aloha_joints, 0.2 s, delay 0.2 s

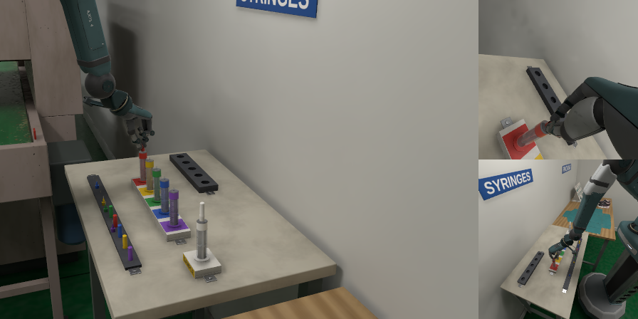R joints -5 46 122 -30 -2, 571 61 138, 10 -1 -99, 99 12 10, 0, tips 15 39 125, 16 56 125, 6 44 70. Torso joints 799. Base. Camera -145 -1120 597, 64 69 -34, 74 -67 3
[-0.092, 0.795, 2.130, -0.529, -0.037, 0.00, 0.015, 0.039, 0.125, 0.016, 0.056, 0.125, 0.006, 0.044, 0.070, 0.799, 0.000, 0.000, 0.000]

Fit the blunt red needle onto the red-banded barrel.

[-0.092, 0.829, 2.113, -0.544, -0.036, 0.00, 0.015, 0.042, 0.124, 0.016, 0.053, 0.124, 0.006, 0.044, 0.070, 0.798, 0.000, 0.000, 0.000]
